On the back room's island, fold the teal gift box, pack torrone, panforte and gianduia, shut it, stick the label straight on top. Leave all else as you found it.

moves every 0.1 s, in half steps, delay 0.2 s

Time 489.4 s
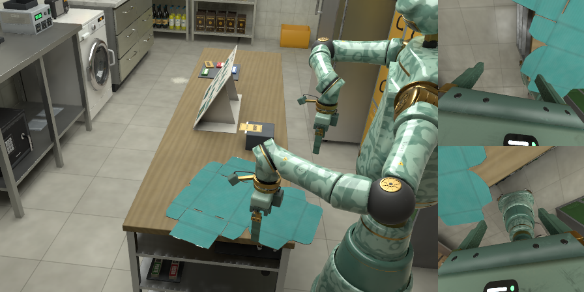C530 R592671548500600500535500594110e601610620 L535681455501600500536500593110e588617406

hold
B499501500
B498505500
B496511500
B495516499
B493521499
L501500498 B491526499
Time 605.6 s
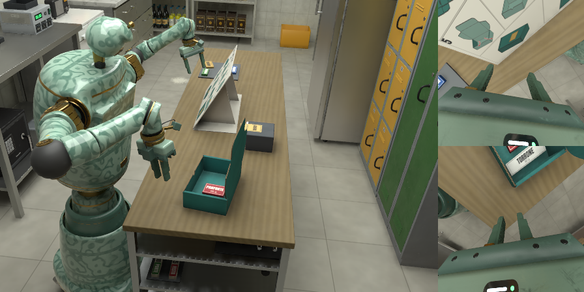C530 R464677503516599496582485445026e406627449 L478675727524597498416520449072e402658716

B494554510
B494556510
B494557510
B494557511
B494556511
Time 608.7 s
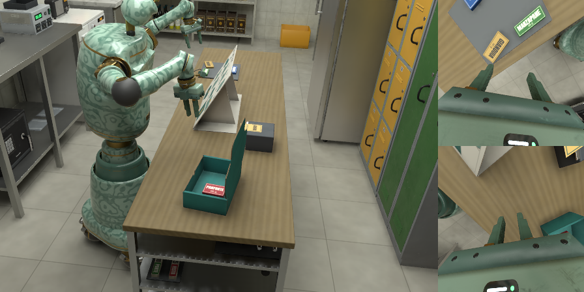C530 R480677606516599498588485456026e430627548 L471678831522597496418516445072e397658814

L572560514485546511500
L556548511489536509500
L539532510493524505500
L519516506499512502500
L506504502
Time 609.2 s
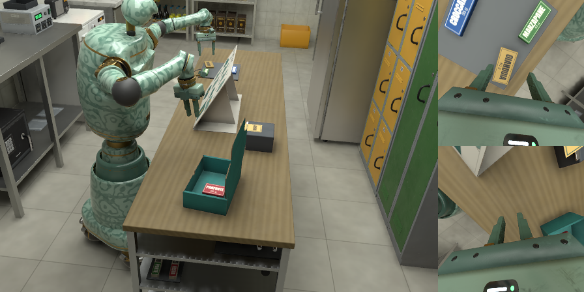C530 R480677606516599498588485456026e430627548 L488693834506597477402501478072e419649816

L500500500
hold
L499504502500500500493
L498520506
L498540509
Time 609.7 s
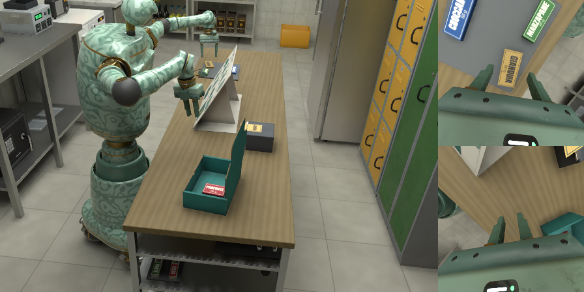C530 R480677606516599498588485456026e430627548 L491695835504597476401500484072e423646816

L498558509
L499562507500500500490
L499542504
L500516500
hold
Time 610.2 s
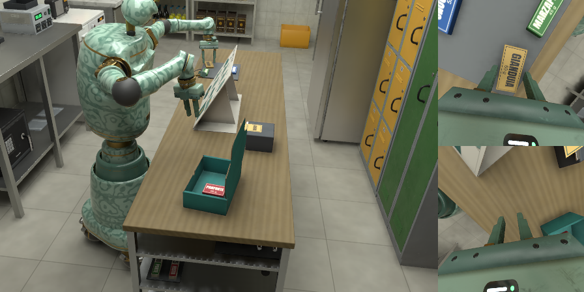C530 R480677606516599498588485456026e430627548 L490706837503597476401499484055e424646816

hold
hold
L500502500500500497497
hold
L500504500500500500497
L500504500500500500497
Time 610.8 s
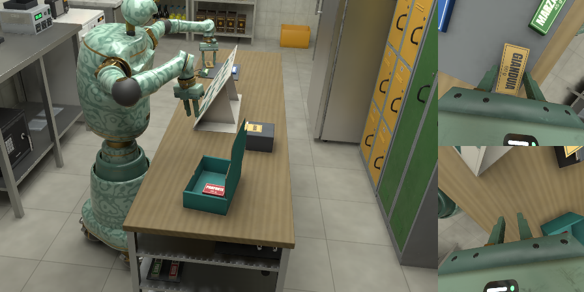C530 R480677606516599498588485456026e430627548 L490708837504597476401500484054e425646816

hold
L500502500498500499497
hold
L500504500501500498497
hold
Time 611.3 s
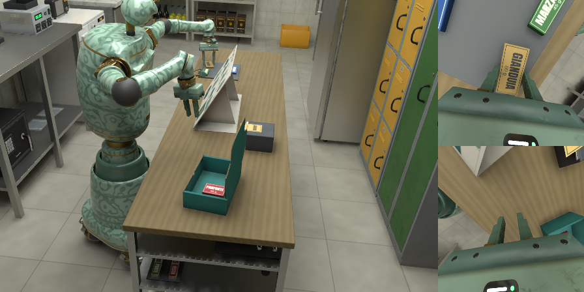C530 R480677606516599498588485456026e430627548 L490708837503597476401499484048e425646816

hold
hold
hold
L500474500
L498442496498498499500
L490410481500494497500
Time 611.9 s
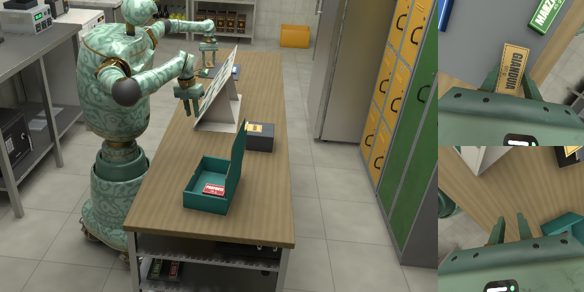C530 R480677606516599498588485456026e430627548 L490707837503597476401499484048e425646816

L476396461504486495500
L458404435509474492500
L444422415512464489500e406542496
L437434404513458488500e408538490
L439440403513458488500e418522488
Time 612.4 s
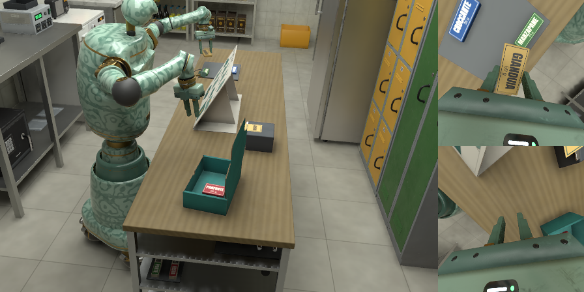C530 R480677606516599498588485456026e430627548 L484685827511598482405506471048e414650816

L451454419509466489500e443504490
L464470443505476494500e461498493
L481484470501488498500
L492494488
hold
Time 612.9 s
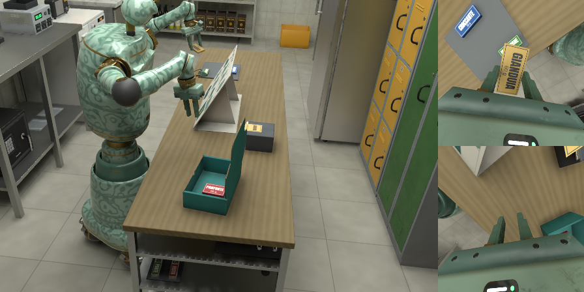C530 R480677606516599498588485456026e430627548 L472673807524597498418519446048e396655814

hold
hold
hold
B500498500
B501493499
B501485497
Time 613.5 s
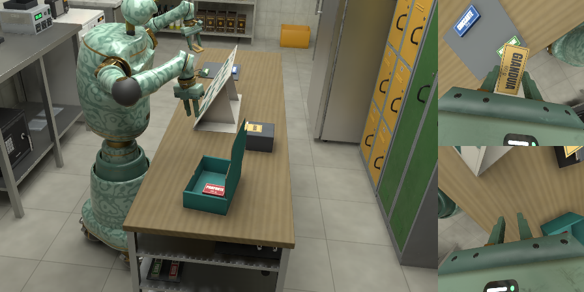C530 R480677606516599498588485456026e429627548 L472673807524597497418518445048e395655814

B502476496
B502468495
B503461494
B504455492
B504449491
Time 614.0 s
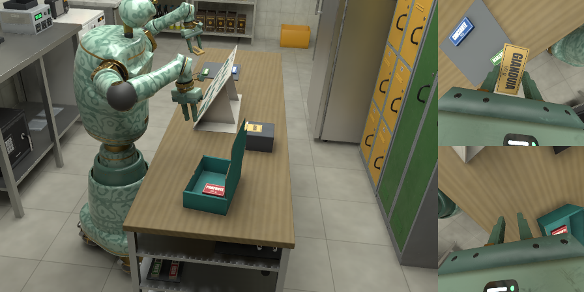C530 R478677594516599497588485455026e428627538 L473673795524597496418518446048e396655805

B504443490
B505438490
B505435489
B505433489
B505431488
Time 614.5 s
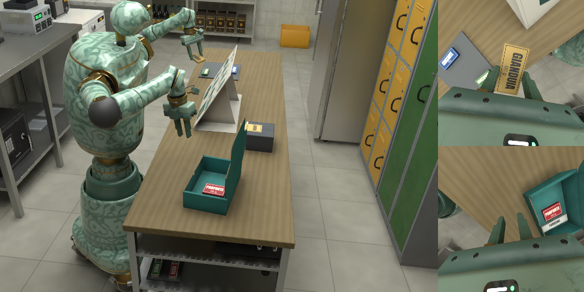C530 R474677562516599497586485452026e422627509 L475673762523597496416518449048e399655776

B505431488
B505430488
B505432489
B505435489
B505439490
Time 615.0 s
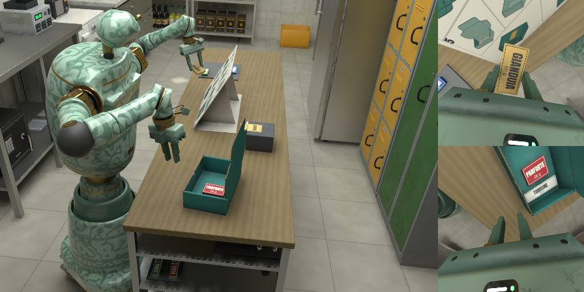C530 R467677522516599497584485448026e413627472 L477673722523597495414518453048e402655740

B504443490
B504449491
B503454492
B503461494
B503468495
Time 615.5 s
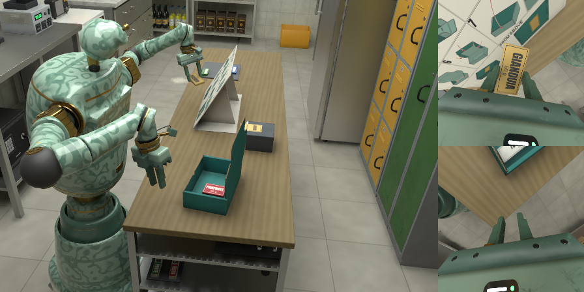C530 R460677489516599496582485445026e404627440 L477673689523597494412518456048e402655708

B502476496
B501484497
B500493499
hold
hold
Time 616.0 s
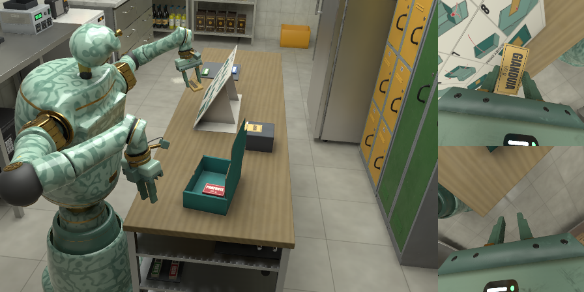C530 R457677474516599496581485444026e399627424 L477673674523597494411518457048e402655692

hold
hold
hold
hold
L495494472
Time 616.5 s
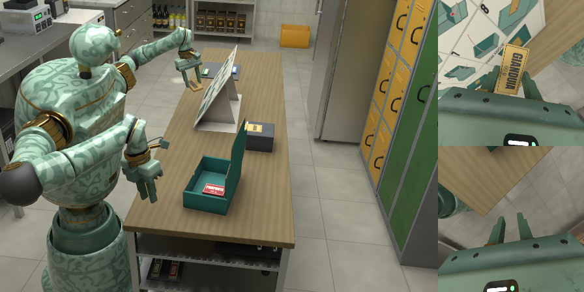C530 R457677474516599496581485444026e399627424 L477673674523597494411518457048e402655692

L491486437
L488480400e525476505
L488478382e546470502
L498478367e575460501
L511482362e603454496
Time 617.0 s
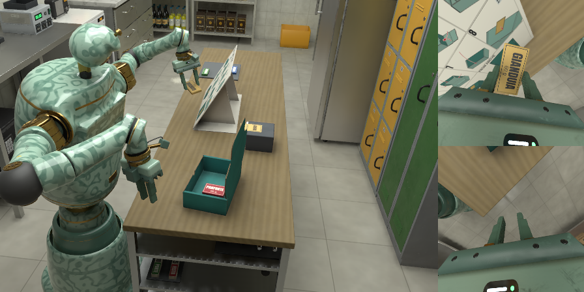C530 R457677475516599496581485444026e399627424 L475670660523597494412519457048e404651693

L529488359
L540494358497496500500
L535502364493480502500
L527508367487464502500e634462436
L517514375487454502500e617464431
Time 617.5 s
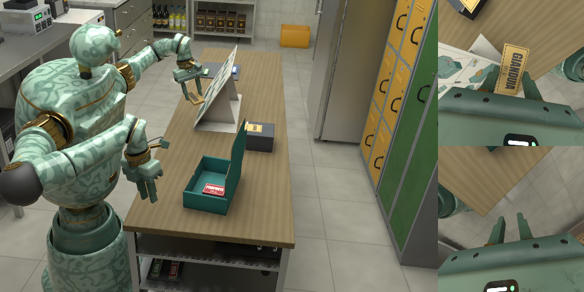C530 R457677475516599495581485444026e399627424 L480668624523597495413518455048e433640689

L515518378487452502500e609468419
L526524377487452502500e603474407
L540526376486452501500
L547528377486452501500
L550528374486452501500
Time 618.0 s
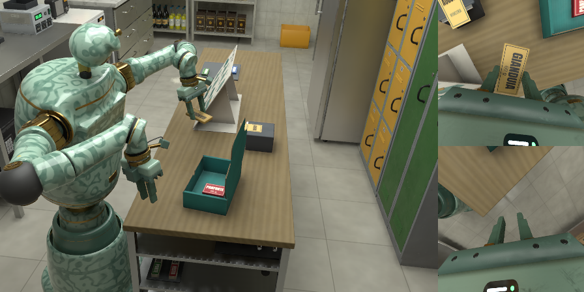C530 R457677475516599495581485444026e399627424 L486673592523597495438510422048e464631669

L550528374487454502500
L550528377487458502500
L547534380492474501500
L542540386
L531542408497498497500
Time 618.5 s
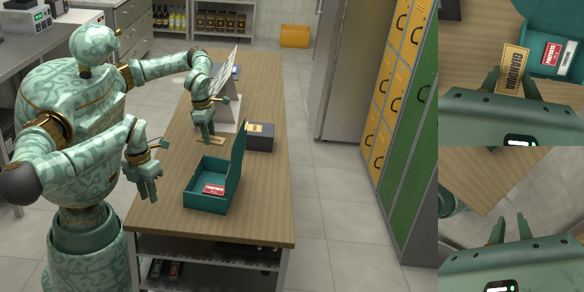C530 R457677474516599496581485444026e399627424 L499681561522597495473501404048e482629639

L518538439
L508522472
L502508491
hold
hold
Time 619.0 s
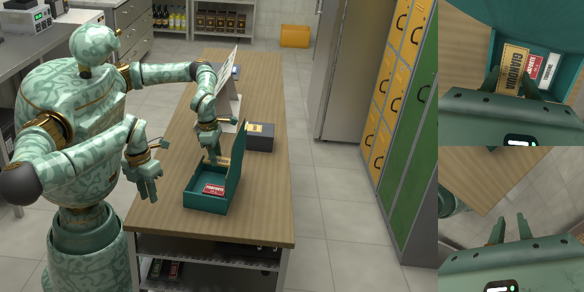C530 R457677475516599496581485444026e399627424 L504689544523597494475500403048e486635620

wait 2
L500512500
L501528498
L501546498501500498500
L504556498e503544497
L506562500
